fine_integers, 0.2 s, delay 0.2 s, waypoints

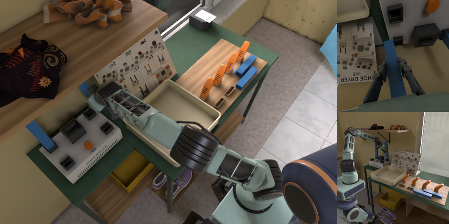R 740 141 239, 67 -6 -74, -6 99 -13, 35. Base. Camera 96 402 1095, 36 -41 -84, -75 -66 0
74044,14116,23924,-1277,24100,-1347,3475,0,0,0

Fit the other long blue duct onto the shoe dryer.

77423,16545,22687,-135,23673,33,2403,4,54,1
